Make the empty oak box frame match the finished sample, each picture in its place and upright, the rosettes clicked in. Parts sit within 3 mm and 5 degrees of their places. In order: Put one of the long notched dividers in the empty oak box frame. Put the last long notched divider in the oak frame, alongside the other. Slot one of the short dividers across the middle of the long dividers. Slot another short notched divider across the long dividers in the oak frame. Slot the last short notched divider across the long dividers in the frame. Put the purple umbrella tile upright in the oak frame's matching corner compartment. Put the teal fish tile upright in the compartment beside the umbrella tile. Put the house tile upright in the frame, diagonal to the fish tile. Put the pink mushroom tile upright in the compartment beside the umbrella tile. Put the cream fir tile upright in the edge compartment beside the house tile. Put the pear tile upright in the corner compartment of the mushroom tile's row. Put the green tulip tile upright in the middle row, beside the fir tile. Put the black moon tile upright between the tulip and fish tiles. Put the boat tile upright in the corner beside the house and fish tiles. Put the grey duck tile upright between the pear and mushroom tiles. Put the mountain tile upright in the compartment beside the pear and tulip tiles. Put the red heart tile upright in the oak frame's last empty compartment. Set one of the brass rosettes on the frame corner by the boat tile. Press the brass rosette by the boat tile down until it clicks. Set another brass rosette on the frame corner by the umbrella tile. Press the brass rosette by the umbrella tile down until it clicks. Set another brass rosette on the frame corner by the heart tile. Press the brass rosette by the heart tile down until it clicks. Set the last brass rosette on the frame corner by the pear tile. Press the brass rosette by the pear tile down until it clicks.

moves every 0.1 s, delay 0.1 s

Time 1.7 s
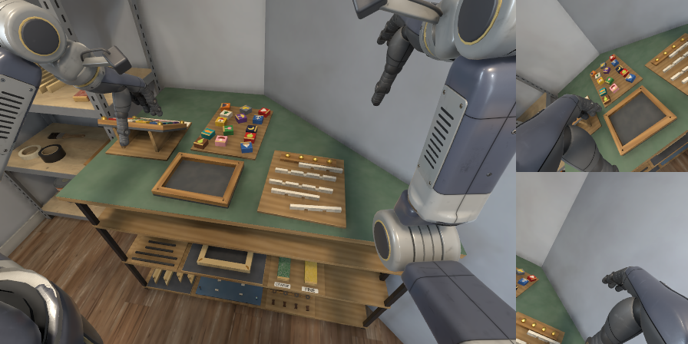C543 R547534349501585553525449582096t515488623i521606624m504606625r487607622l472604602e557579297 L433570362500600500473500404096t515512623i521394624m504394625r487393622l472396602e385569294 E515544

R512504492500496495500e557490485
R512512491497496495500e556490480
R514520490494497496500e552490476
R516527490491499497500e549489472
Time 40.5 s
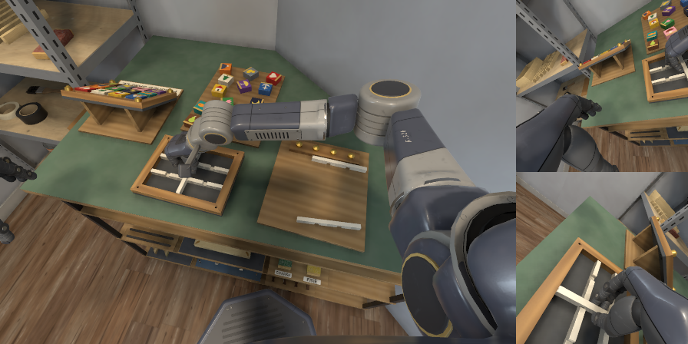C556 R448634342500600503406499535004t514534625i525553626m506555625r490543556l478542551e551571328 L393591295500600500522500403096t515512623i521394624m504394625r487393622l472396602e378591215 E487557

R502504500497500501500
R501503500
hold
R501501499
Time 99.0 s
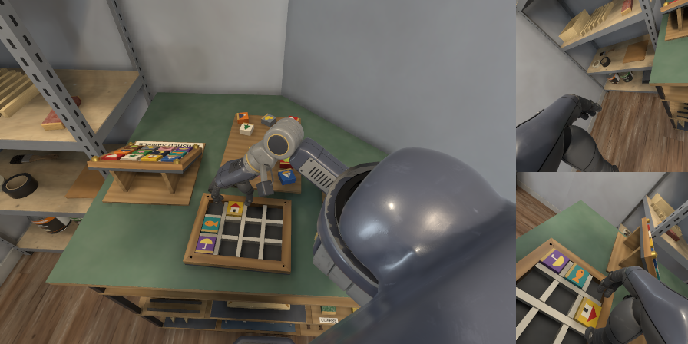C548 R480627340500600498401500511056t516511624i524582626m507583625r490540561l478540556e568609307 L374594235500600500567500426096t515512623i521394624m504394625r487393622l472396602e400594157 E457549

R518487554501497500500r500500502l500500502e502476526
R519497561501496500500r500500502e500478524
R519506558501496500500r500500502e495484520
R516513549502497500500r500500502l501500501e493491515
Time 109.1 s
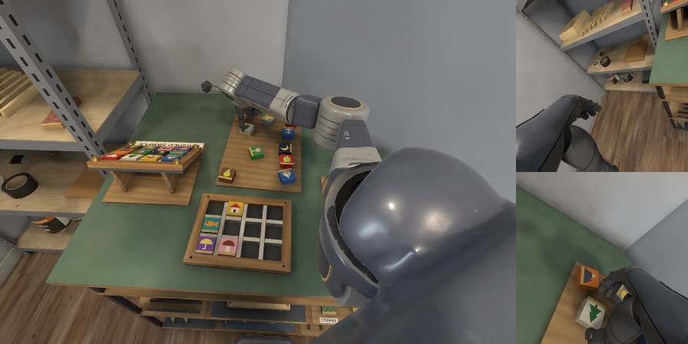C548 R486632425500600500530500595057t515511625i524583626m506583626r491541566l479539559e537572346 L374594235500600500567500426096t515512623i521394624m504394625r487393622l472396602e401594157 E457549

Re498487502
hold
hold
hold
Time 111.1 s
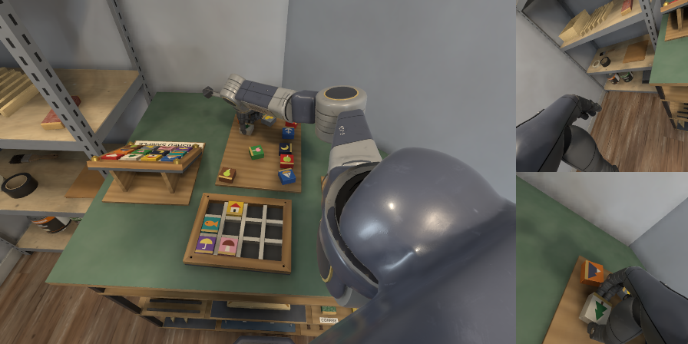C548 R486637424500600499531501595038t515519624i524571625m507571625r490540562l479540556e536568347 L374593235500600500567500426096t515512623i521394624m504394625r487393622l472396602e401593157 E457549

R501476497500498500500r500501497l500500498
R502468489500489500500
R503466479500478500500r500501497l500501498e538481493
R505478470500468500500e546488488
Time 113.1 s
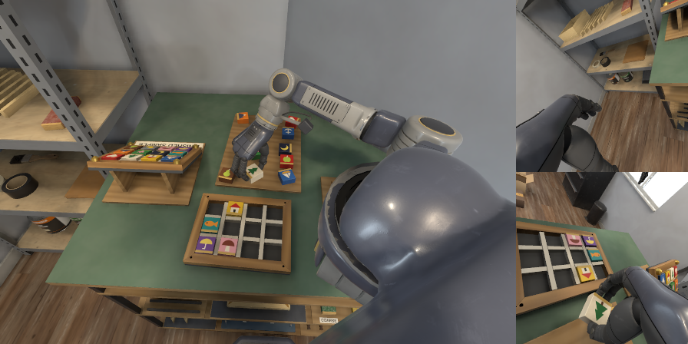C548 R492622356500600501424500435037t515519624i523571626m506571625r490542556l478541551e571574330 L374594235500600500567500426096t515512623i521394624m504394625r487393622l472396602e400594157 E457549

R504500461499458500500e484497512
R504503463499460499500e483498512
R503506467499465499500e484501510
R502513479499477500500e488505506
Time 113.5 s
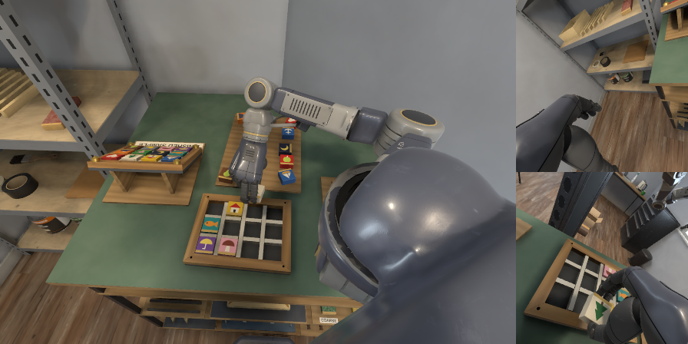C548 R493623340500600500475500403037t515519624i523571626m506571625r490542556l478541551e565573335 L374594235500600500567500426096t515512623i521394624m504394625r487393622l472396602e401594157 E457549

R501518491500490500500e494506502
R501513497e497506500
Re499503500
hold
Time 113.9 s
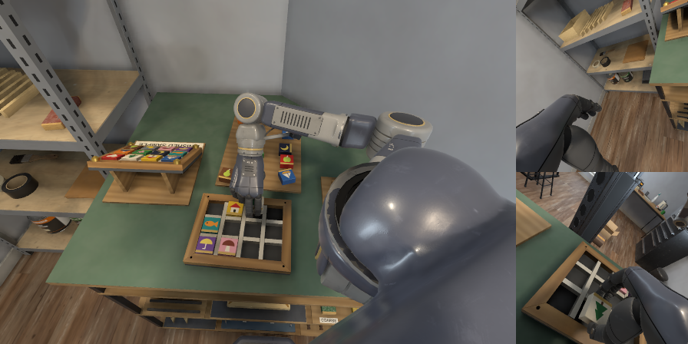C548 R494629336500600500490500400037t515519624i523571626m506571625r490542556l478541551e563575336 L374594235500600500567500426096t515512623i521394624m504394625r487393622l472396602e401594157 E457549

hold
R500504498
R499509498500500501500
R500509499
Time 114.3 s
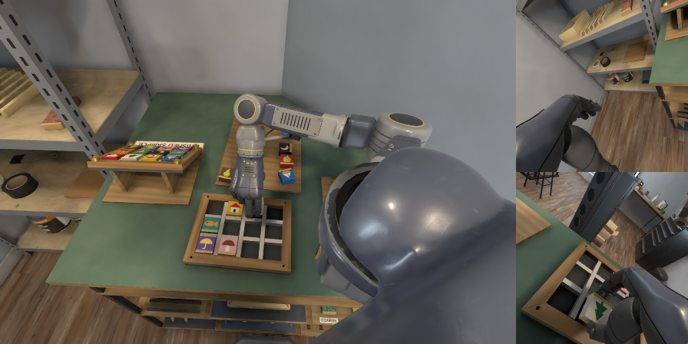C548 R493630336500600500490500400037t515519624i523571626m506571625r490542556l478541551e563576336 L374594235500600500567500426096t515512623i521394624m504394625r487393622l472396602e400593157 E457549

R501507499
R500507499500500500500
R500506500
R501503500
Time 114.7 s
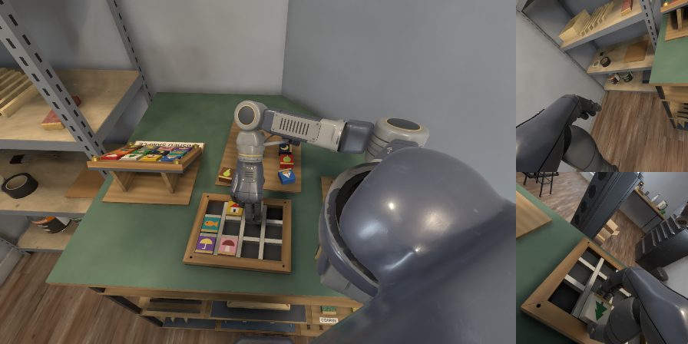C548 R493634336499600500490500400037t515519624i523571626m506571625r490542556l478541551e562578335 L374594235500600500567500426096t515512623i521394624m504394625r487393622l472396602e400593157 E457549

R501501499t500512498r500501500
hold
hold
Rt500509499i500495499m500496499
R500498499t500503500i500498500m500498500
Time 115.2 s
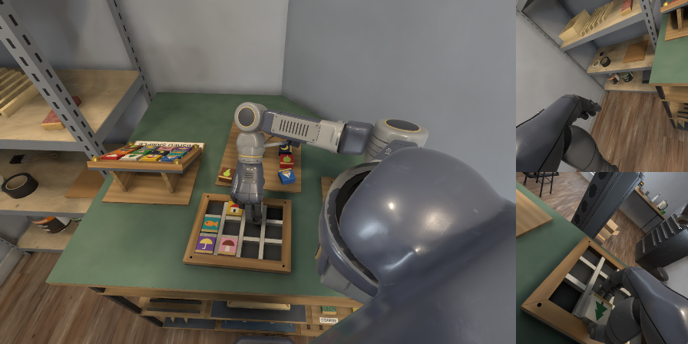C548 R493634336499600500490500400037t515519624i523571626m506571625r490543556l478541551e562579335 L374594235500600500567500426096t515512623i521394624m504394625r487393622l472396602e400593157 E457549

Rt500499500i500501500m500501500
R501497500t500498500i500502500m500502500
R501496500t500497500i500504500m500504500
R501494499t500496500i500505500m500504500
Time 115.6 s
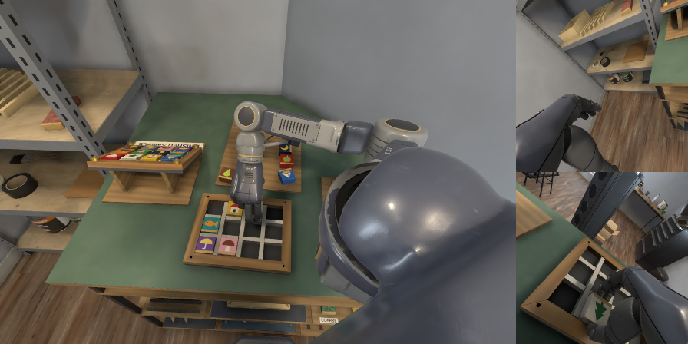C548 R493634336499600500490500400041t514517624i524572626m506573626r490543556l478541551e562578335 L374594235500600500567500426096t515512623i521394624m504394625r487393622l472396602e400593157 E457549

R500487499t501494500i500509500m500509500r500498503l500499501
R498479503t501496500r500499503l501498505e498487505
R488477519500503500500r500498506l500499504e486484512
R477480536500505500500r500500504l500499503e471486518
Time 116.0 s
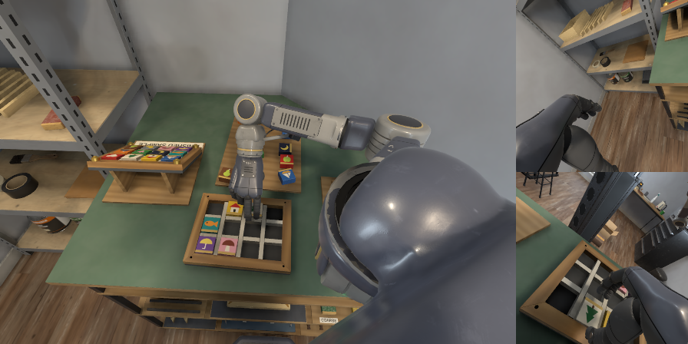C548 R493628337499600500490500400055t515511625i524581626m506581626r490542558l478540553e562575336 L374594235500600500567500426096t515512623i521394624m504394625r487393622l472396602e400593157 E457549

R469488547500507500500r500500502l500500502e460489520
R466497552500508500500r500500502e453490519
R467507550500508500500t500501500l501500502
R472513543501507500500r500500502
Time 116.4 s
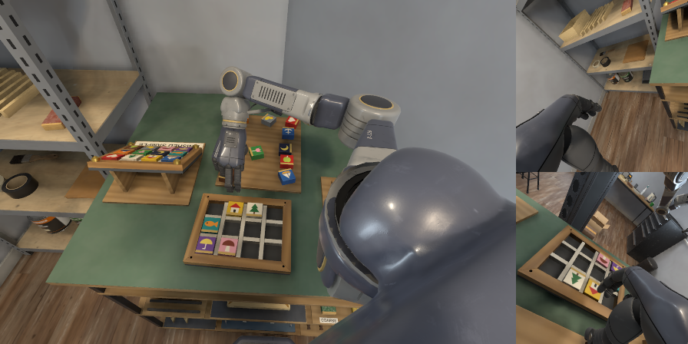C548 R480623356500600499480499402057t515511624i524582626m506582626r490541562l478540557e546570344 L374594235500600500567500426096t515512623i521394624m504394625r487393622l472396602e401594157 E457549

R484519526r500500502l500500502
R495521509
R501514501l500500501
R502504499501500500500r500499501
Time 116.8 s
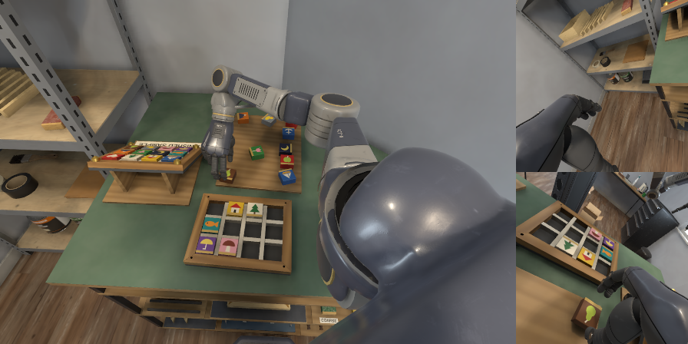C548 R472631368500600499474499403056t515511625i524582626m506582626r490541565l478540559e532572346 L375594235500600500567500426096t515512623i521394624m504394625r487393622l472396602e401594157 E457549

hold
hold
R500508499501501500500t500504500i500496500m500495500
R500515499t500505500e498504499
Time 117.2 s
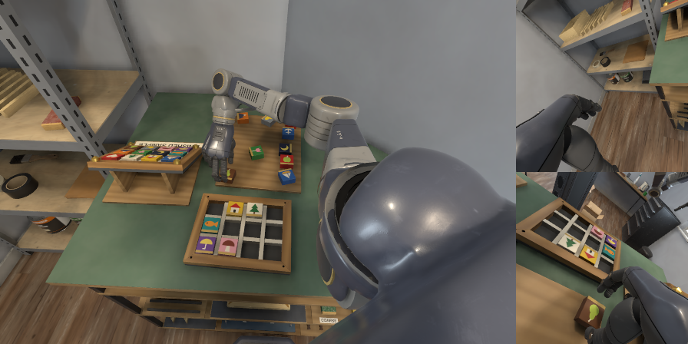C548 R473632369500600500474499403056t515511625i524582626m506582626r490540566l478539559e532573346 L374594235500600500567500426096t515512623i521394624m504394625r487393622l472396602e401594157 E457549

R501513499500501500500i500495500m500494500
R501507500t500504500i500495500m500494500
Rt500504500i500494500m500494500
Rt500504500i500494500m500494500
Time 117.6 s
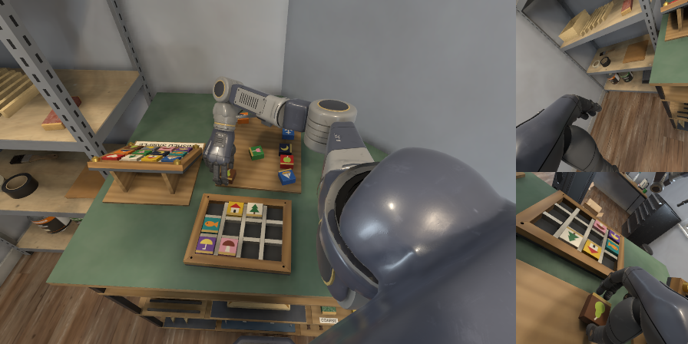C548 R472637369500600500473500404045t515516625i524577626m506576626r490540566l478539559e532575346 L374594235500600500567500426096t515512623i521394624m504394625r487393622l472396602e401594157 E457549

Rt500504500i500494500m500494500
Rt499499500i500497500m500499499
Rt500505499i500498499m500498498
Rt500511498i499497499m500496498r500500498l501500498
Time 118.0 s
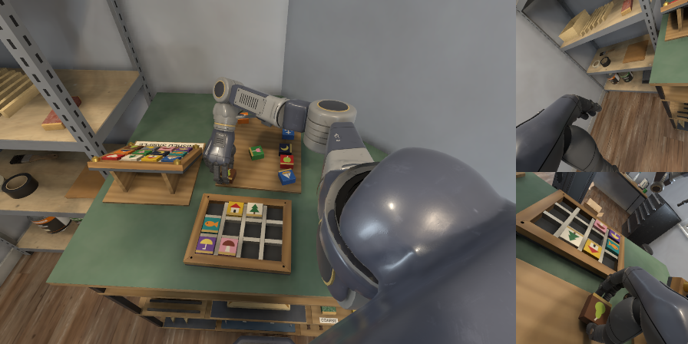C548 R472637369500600500473500404039t515517625i524571626m506571626r490540566l478539559e532575346 L374594235500600500567500426096t515512623i521394624m504394625r487393622l472396602e401594157 E457549

Rt501515498i499495499m500494499r500500497
Rt501513498m500494499l501500497
Ri500493499m500493498r500500497
R501498499r500500497l500500498
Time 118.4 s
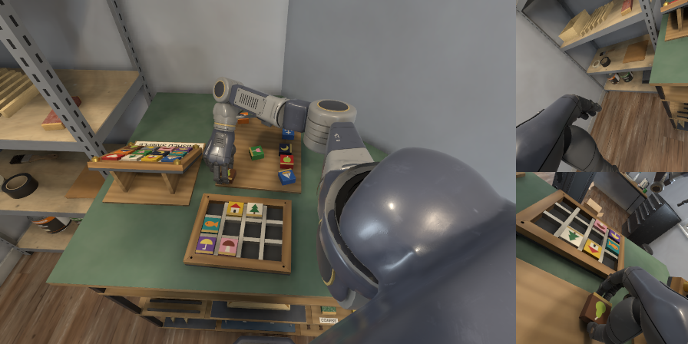C548 R472637369500600500473500404038t515519624i523572626m506572626r490540563l479540557e532575346 L374594235500600500567500426096t515512623i521394624m504394625r487393622l472396602e401594157 E457549

R501489499r500500497l500500498
R502477497
R509468484500499500500r500500497l500501498
R517467468500497500500e534489497
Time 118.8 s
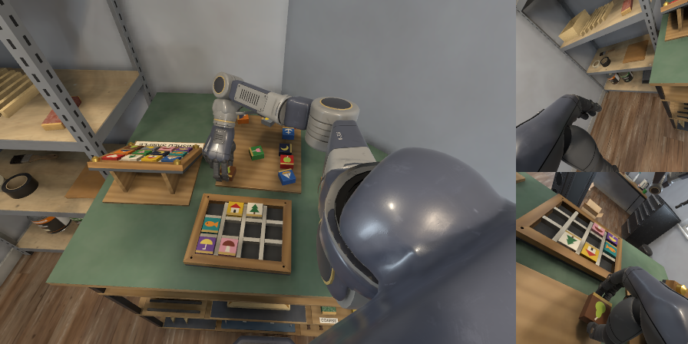C548 R473632368500600500473500404037t515519624i524571626m506571625r491540560l479540554e533573346 L374594235500600500567500426096t515512623i521394624m504394625r487393622l472396602e401594157 E457549

R525478454500496500500r500501498l500501498e544496491
R531492443499496500500e547506485
R533499439499495500500e546508481
R532501439499495500500r499501499l500501499e541508479
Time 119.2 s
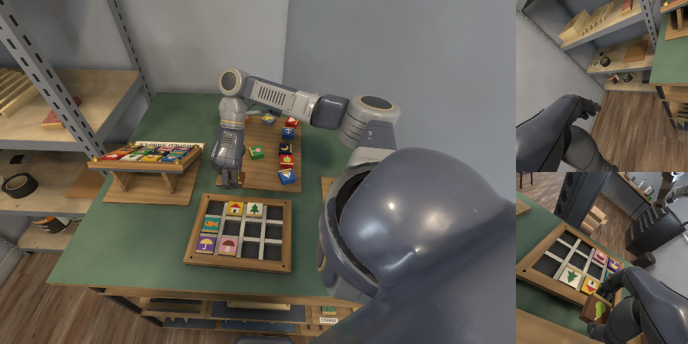C548 R482623350500600501478501402037t515519624i524571626m506571625r491540558l479541552e552572342 L374594235500600500567500426096t515512623i521394624m504394625r487393622l472396602e401594157 E457549

R532500439499495500500e539509476
R532500439499495500500e537508474
R531503442499495500500r500501499l500500499e532507474
R527507448498496500500e526508475
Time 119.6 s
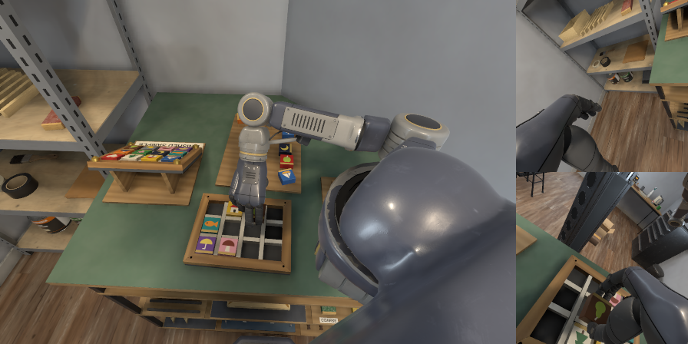C548 R496623323500600501486501401037t515519624i524571626m506571625r490541557l478542552e570575332 L374594235500600500567500426096t515512623i521394624m504394625r487393622l472396602e401594157 E457549

R517513466
R507518486499499500500
R502513496
hold
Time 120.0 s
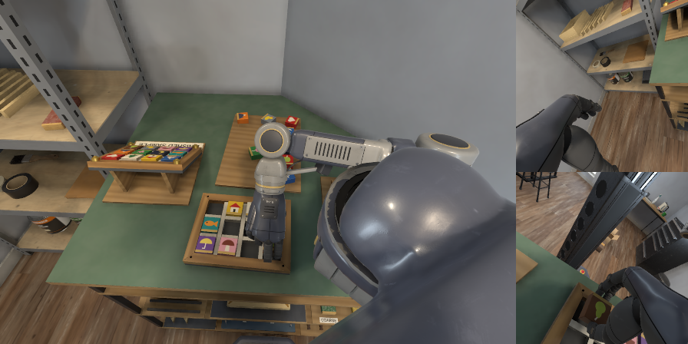C548 R504628309500600500490500401037t515519624i524571626m506571625r490542556l478542551e577579324 L374594235500600500567500426096t515512623i521394624m504394625r487393622l472396602e400594158 E457549

hold
hold
R501504499499500498500
R501508499
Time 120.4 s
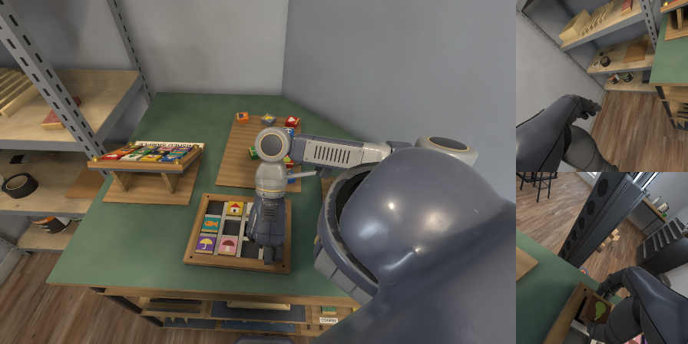C548 R504629308500600500490500401037t515519624i524571626m506571625r490542556l478542551e577579323 L374594235500600500567500426096t515512623i521394624m504394625r487393622l472396602e400594157 E457549

R500508499499500499500
R500507499t502512498r500501500
R501507499
R501506500
